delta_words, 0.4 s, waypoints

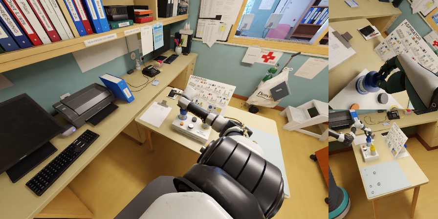R 162 596 635, 0 100 0, 26 0 97, 11, tips 14 34 125, 24 61 125, 6 60 126, -10 43 58, -21 41 52. Base. Head -43 45. Camera 1561, 0 71 70, 100 0 0

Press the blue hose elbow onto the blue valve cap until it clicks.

R up 2 ccw 1 open 11t500491500i500508500m500508500r500500500l500500501 B500500501
